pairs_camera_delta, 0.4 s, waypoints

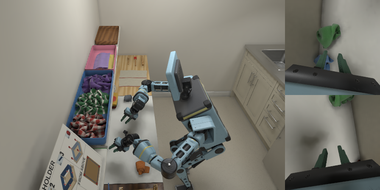R -151 216 1725, -61 68 41, -79 -50 -35, 34. L -215 391 1506, -72 47 51, 68 62 39, 34. Base. Camera 1348, 2 -78 -62

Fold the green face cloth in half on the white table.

R: position x=-1 y=+0 z=+0 | L: position x=-53 y=+42 z=-5 rotation rx=+2.3 ry=+10.1 rz=+18.6 grip=-4 | base forward=+0 left=+0 turn_left=+0.0
